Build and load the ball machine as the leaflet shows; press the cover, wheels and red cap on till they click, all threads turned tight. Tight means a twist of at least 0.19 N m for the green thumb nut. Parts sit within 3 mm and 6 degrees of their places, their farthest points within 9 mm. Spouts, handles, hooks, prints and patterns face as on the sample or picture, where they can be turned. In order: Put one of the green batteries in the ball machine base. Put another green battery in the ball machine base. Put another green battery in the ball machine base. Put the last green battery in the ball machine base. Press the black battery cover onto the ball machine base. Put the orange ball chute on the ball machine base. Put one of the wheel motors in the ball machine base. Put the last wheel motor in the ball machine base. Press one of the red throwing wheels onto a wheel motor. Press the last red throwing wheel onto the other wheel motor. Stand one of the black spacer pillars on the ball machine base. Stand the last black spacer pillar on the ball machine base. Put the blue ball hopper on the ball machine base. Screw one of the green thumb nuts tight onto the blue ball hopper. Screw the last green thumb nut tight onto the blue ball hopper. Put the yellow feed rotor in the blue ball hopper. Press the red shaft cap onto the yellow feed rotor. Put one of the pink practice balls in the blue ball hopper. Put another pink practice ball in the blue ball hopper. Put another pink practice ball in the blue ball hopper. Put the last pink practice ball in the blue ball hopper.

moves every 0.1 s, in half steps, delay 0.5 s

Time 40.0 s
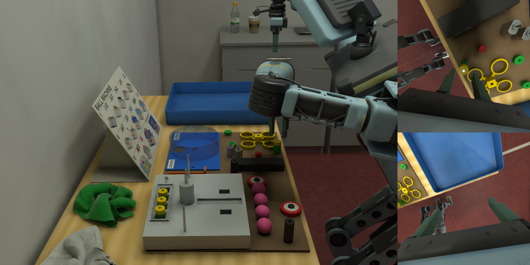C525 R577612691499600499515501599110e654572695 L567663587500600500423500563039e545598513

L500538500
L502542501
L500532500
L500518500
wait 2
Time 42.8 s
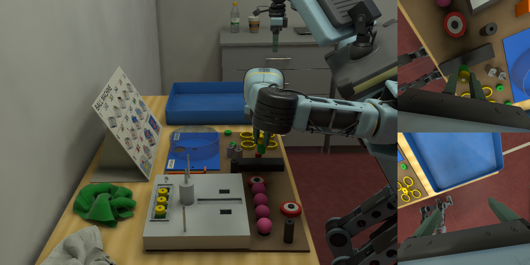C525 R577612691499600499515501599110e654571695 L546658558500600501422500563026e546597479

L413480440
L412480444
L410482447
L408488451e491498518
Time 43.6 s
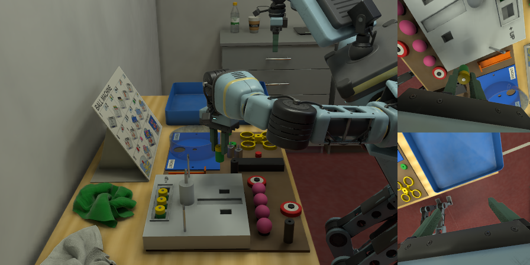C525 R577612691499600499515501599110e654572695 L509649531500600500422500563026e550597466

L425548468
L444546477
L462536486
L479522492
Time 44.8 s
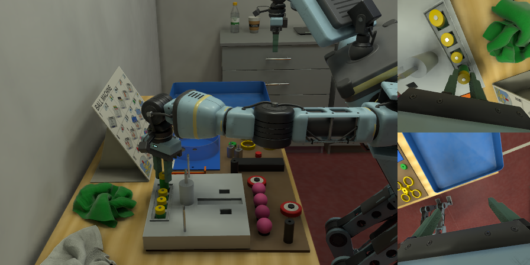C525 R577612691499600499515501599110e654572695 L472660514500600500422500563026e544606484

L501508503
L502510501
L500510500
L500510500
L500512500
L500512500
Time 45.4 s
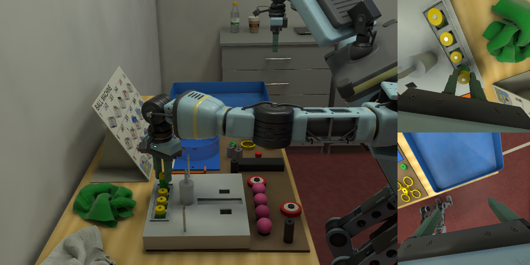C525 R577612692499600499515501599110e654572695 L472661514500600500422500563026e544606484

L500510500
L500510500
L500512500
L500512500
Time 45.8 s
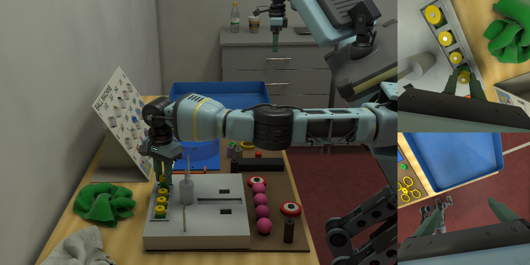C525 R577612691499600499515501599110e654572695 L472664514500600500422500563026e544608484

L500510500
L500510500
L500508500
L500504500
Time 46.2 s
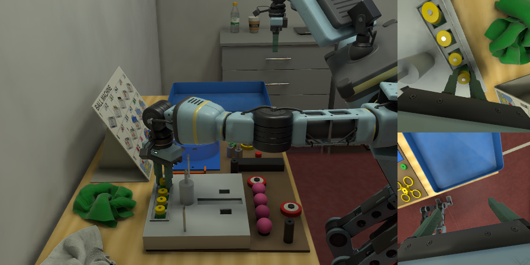C525 R577612691499600499515501599110e654572695 L472666514500600500422500563026e544609484

hold
hold
L500502500498500499510
L500502500498500499508
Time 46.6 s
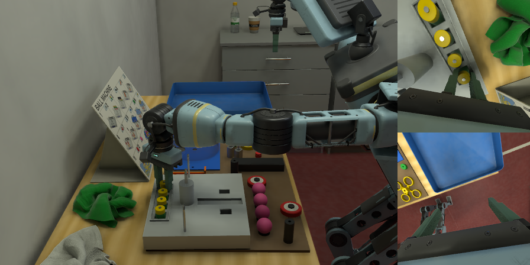C525 R577612691499600499515501599110e654572695 L472668514500600500422500563026e544610484

hold
hold
L500494500
L500482500
L502464501502502501500
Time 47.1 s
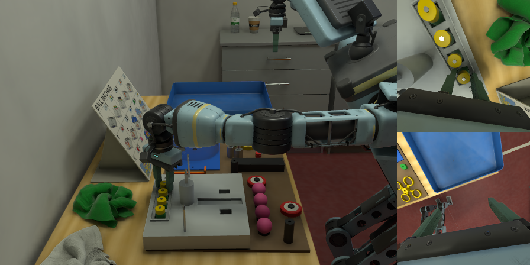C525 R577612691499600499515501599110e654572695 L473668514500600499422501563035e544610484

L505448504
L514446516500508500521e503466495
L529456532500516500500
L545472544501522498500
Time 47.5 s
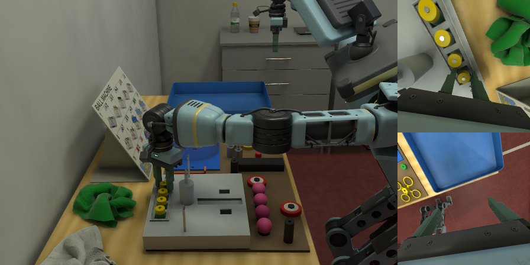C525 R577612691499600499515501599110e654572695 L472667514500600499422501563034e544609484

L557488557501528498500
L567496564500532500500
L572502566500534500500e504490482
L576502564500534500500
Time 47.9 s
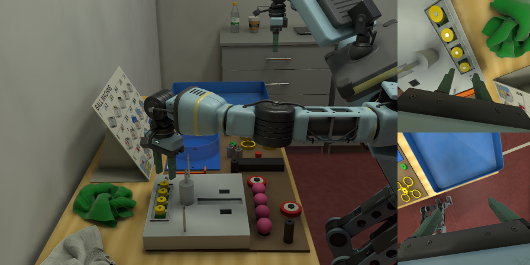C525 R577612692499600499515501599110e654571695 L476656518499600500427500568055e545603482

L579502561501532498500
L581502557501530498500
L585502555501530498500
L586502553500530500500e501492503
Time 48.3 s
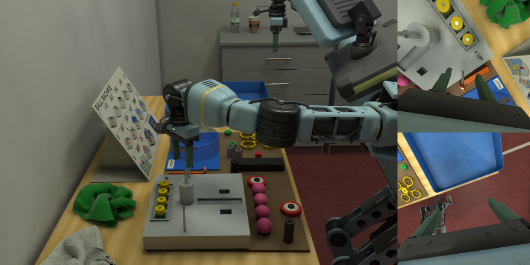C525 R577612691499600499515501599110e654572695 L490655531500600500444500583055e546601477

L585502548500530500500e500490504
L589502546501528498500e498494508
L590504544501526498500e497496516
L588504543501526498500e496496518
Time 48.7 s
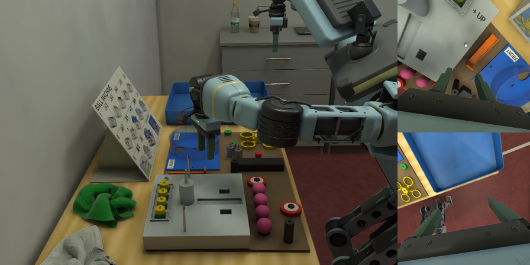C525 R577612691499600499515501599110e654572695 L508655543500600500465500594055e546601475

L585504539500526500500e494498526
L575508534500522500500e494498526
L558520526499516497500
L537526516501510498500
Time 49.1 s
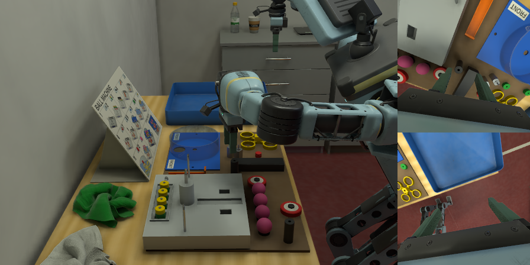C525 R577612691499600499515501599110e654571695 L528656553500600500486500599055e546599477

L518530509
L505524503500502500500
L502514501
L500506500
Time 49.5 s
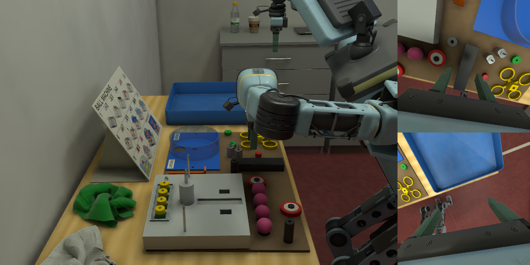C525 R577611692499600499515501599110e654571695 L544658560500600500502500600055e545599482

hold
L498502499
hold
L500500500
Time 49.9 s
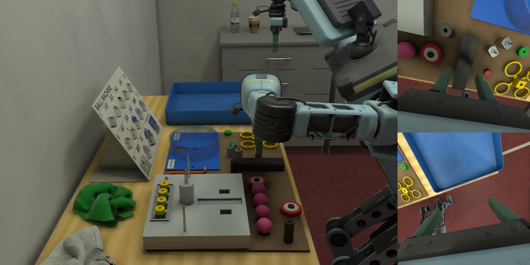C525 R577612691499600499515501599110e654571695 L547663561500600500505500600055e544602484

hold
hold
hold
L500512500
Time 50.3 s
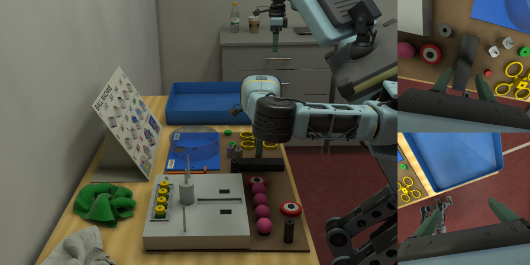C525 R577612691499600499515501599110e654571695 L547663561500600500505500600055e544602483

L500528500
L500542500
L500550500e497522501
L500550500e497522501
L502542501e498520499
L500528500
L500514500
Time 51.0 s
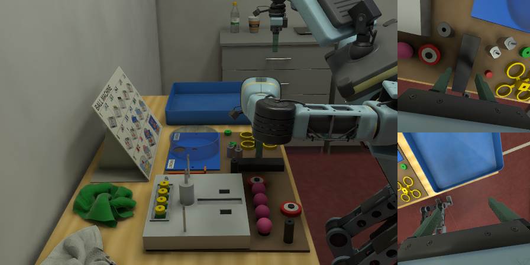C525 R577612691499600499515501599110e654571695 L547667561500600500505500600055e544605484

hold
hold
L500500500500500500479
hold
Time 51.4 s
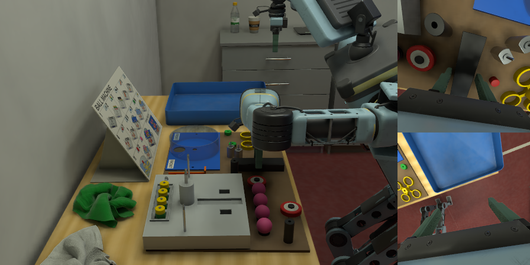C525 R577611691499600499515501599110e654571695 L547677561500600500505500600055e544609484

hold
hold
hold
hold
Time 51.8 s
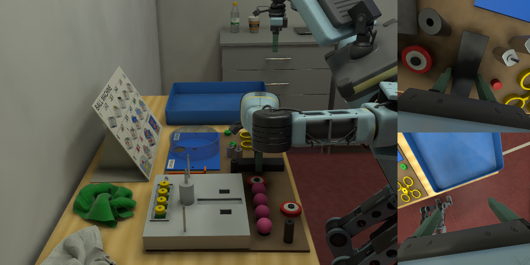C525 R577612691499600499515501599110e654571695 L547678561500600500505500600054e544610484

L500498500
L498486499
L496470498500498500500
L491448496500496500500
L485430490500492500500
L473422482500486500500
Re501500498 L459426474501480498500e512460475
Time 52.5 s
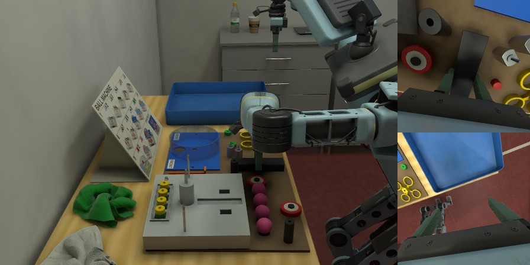C525 R577612691499600499515501599110e654571695 L547678561500600500505500600042e544609484

L445436467501474498500e513462473
L437448460500470500500
L432456456499466502500
L429460454500464500500
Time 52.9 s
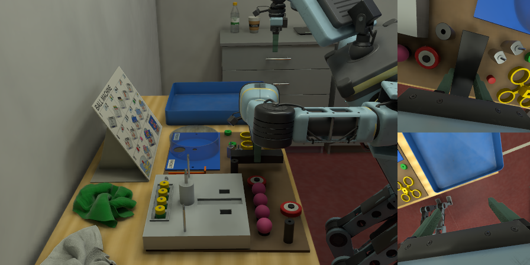C525 R577612692499600499515501599110e654571695 L544666559500600500500500600042e545603481

L429462454500464500500
L432464453500464500500
L434470452499464502500
L437478451499464502500e507486490
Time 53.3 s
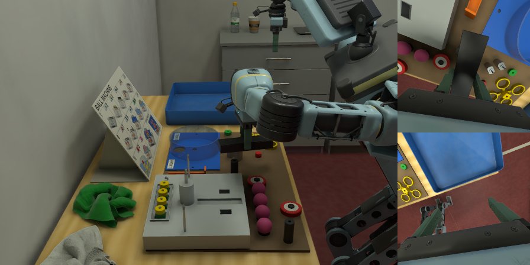C525 R577612692499600499515501599110e654571695 L532653552501600500480500598042e547597475

L439486452498464499500
L439492452500466500500
L441500451499466502500
L445500449499464502500
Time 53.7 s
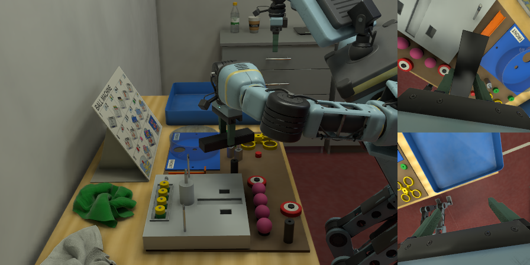C525 R577612692499600499515501599110e654571695 L516645542501600501454500589042e549595471

L448500448500464500500
L449500449500464500500
L451500450500464500500
L454500449499464502500e496496507
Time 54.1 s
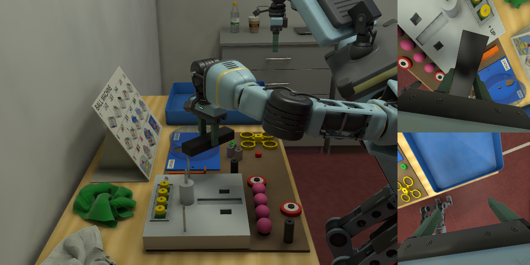C525 R577612692499600499515501599110e654571695 L503642532501600500432500573042e549594470

L456504449497464501500
L457508448500464500500
L458522449500466500500
L461538448499466502500
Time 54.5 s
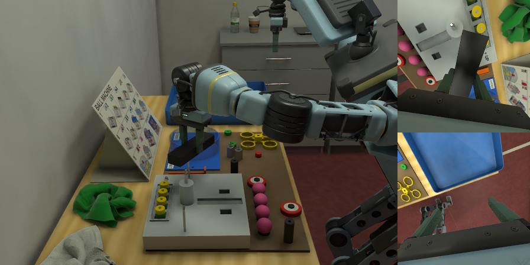C525 R577612691499600499515501599110e654571695 L491642521501600501415500552042e549596471

L465550454499470502500
L470556461500474500500
L479552474500482500500
L488542483499488502500
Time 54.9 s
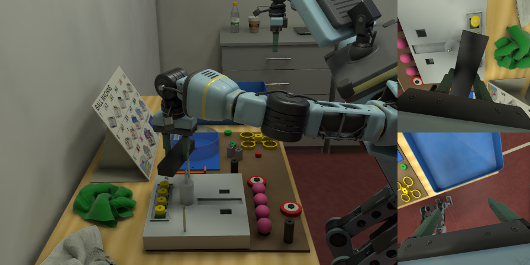C525 R577612692499600499515501599110e654571695 L481644510501600500404500527042e548597473

L495524493
L499510497
L500504500
hold
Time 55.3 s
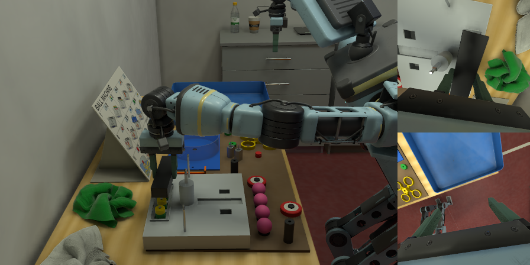C525 R577612691499600499515501599110e654571695 L473655500501600500400501506042e546604475

hold
hold
hold
hold
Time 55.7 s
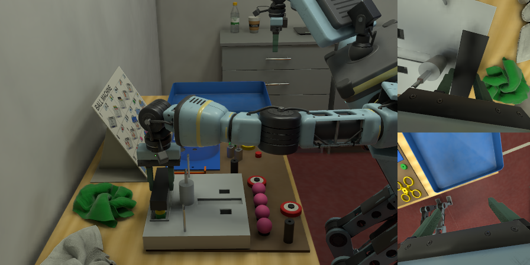C525 R577612691499600499515501599110e654571695 L472659499500600500400500502042e546605475

L498502499
L498504499
L500508500
L500508500
L500510500e496500503
L500510500e499494502
L500508500e500500500
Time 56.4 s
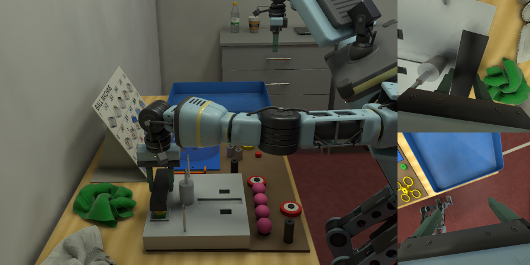C525 R577612691499600499515501599110e654571695 L472660499500600500400500502042e546606475

L500508500
L500510500
L500510500
L500510500
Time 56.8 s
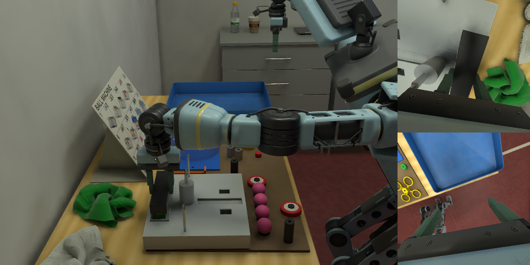C525 R577612691499600499515501599110e654571695 L472662499500600500400500502042e546606475

L500510500
L500508500
L500508500
L500510500
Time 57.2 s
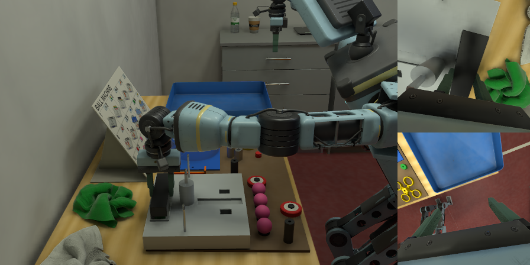C525 R577612691499600499515501599110e654571695 L472664499500600500400500502042e546607475

L500508500500500500500
L500504500
hold
hold
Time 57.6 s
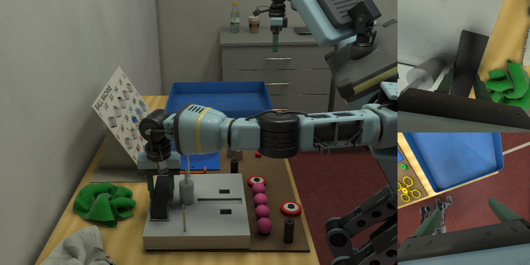C525 R577612691499600499515501599110e654571695 L472666499500600500400500502042e546608475

L500506500
L500510500
L498516499
L498520499
L498524499
L498528499
L498534499
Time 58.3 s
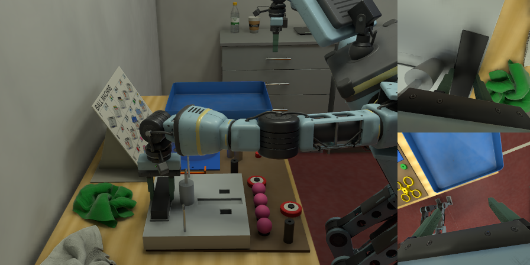C525 R577612692499600499515501599110e654571695 L472667499500600500400500502042e546609475

L498538499
L498544499
L498548499
L498550499
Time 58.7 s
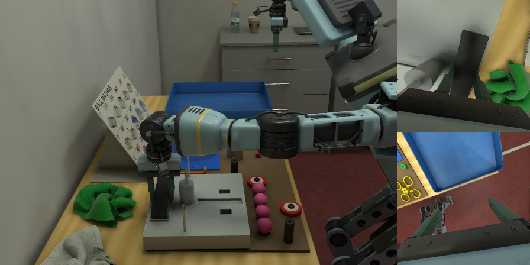C525 R578612692499600499515501599110e654571695 L472667499500600500400500502042e546609476

hold
L496504498
hold
hold
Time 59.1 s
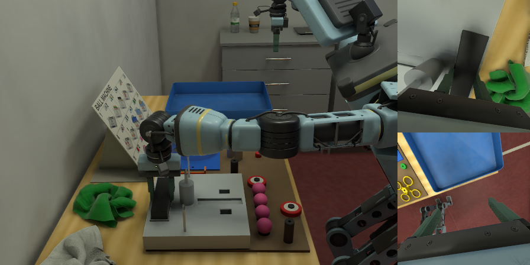C525 R578612692499600499515501599110e654571695 L472667499500600500400500502043e545609476

hold
hold
hold
L498502499
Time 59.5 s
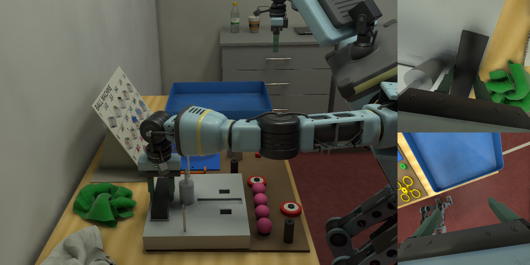C525 R577612691499600499515501599110e654571695 L472667499499600500400499502043e546609475

hold
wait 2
L500500500
hold
hold
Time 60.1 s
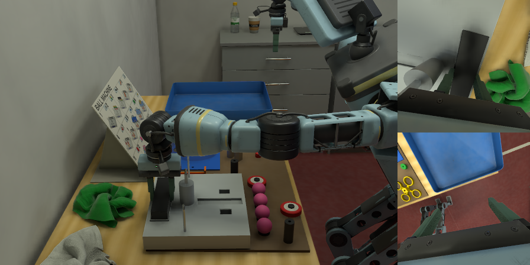C525 R577612692499600499515501599110e654571695 L472667499499600500400499502042e546609475

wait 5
L500500500500500500510
L500500500500500500508
hold
hold
hold
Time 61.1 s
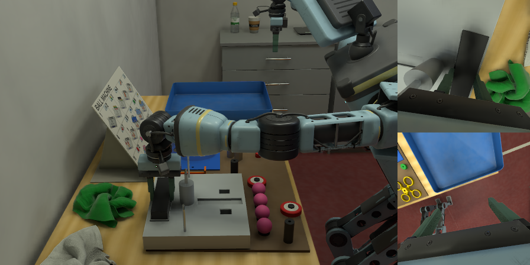C525 R577612691499600499515501599110e654571695 L472667499499600500400499502042e546609475

L500490500
L500478500501500498500
L501460503501502498500
L499450506500506500500
L500454513500514500500
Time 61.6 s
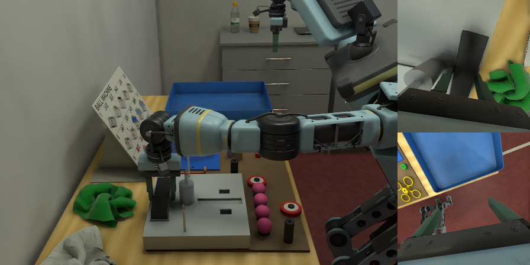C525 R577612691499600499515501599110e654571695 L472667499499600500400499502050e546609474

L500468522500520500490
L499484530498528499500
L499496535498534499500
L500500538500536500500
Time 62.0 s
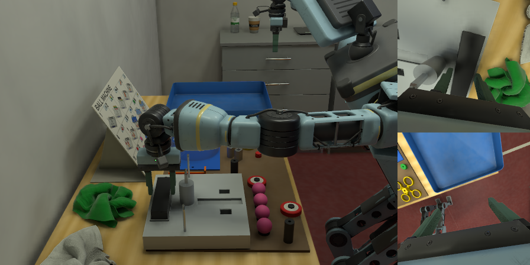C525 R577612691499600499515501599110e654571695 L472660500500600500400500504050e546606476

L501502538500536500500
L501502538500536500500
L501502538500534500500
L502502537500534500500e497494521
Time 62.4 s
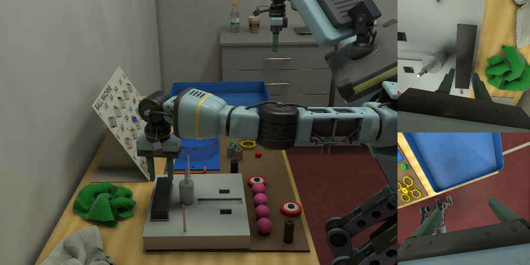C525 R577612692499600499515501599110e654571695 L472655506500600499403500524040e545604480

L504502538500536500500
L504500538500536500500
L506502538500536500500
L507502537500536500500
